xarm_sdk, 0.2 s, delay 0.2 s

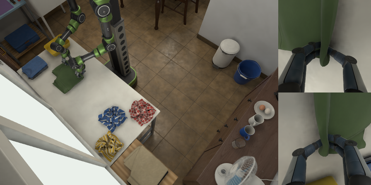R 398 -132 274, 29 14 -95, 95 5 30, 4, tips 0 -9 142, 12 11 145, -12 12 145. L 402 66 274, 29 -14 -95, -95 5 -30, 4, tips 0 9 141, 12 -12 145, -12 -12 145. Base. Camera 653 1134 1827, -29 -31 -91, -68 73 -3
right.set_servo_cartesian([397.8, -132.4, 274.1, 162.7, -6.7, 95.4])
right.set_gripper_position(26)
right.move_thumb(0.0, -9.3, 141.7)
right.move_index(11.5, 11.4, 144.6)
right.move_middle(-11.5, 11.8, 144.8)
left.set_servo_cartesian([402.5, 65.7, 273.9, -162.6, -6.6, -95.2])
left.set_gripper_position(25)
left.move_thumb(0.0, 8.9, 141.5)
left.move_index(11.5, -12.0, 144.7)
left.move_middle(-11.5, -11.8, 144.7)
base.move(0.0, 0.0, 0.0)

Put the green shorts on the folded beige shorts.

right.set_servo_cartesian([403.9, -132.5, 307.1, 154.1, -6.5, 95.9])
right.set_gripper_position(0)
right.move_thumb(0.0, 7.1, 133.5)
right.move_index(11.5, -4.6, 137.6)
right.move_middle(-11.5, -4.7, 137.9)
left.set_servo_cartesian([403.5, 66.7, 306.5, -154.6, -6.1, -96.0])
left.set_gripper_position(0)
left.move_thumb(0.0, -8.1, 132.5)
left.move_index(11.5, 3.9, 138.3)
left.move_middle(-11.5, 4.1, 137.7)
base.move(0.2, 0.0, 0.0)
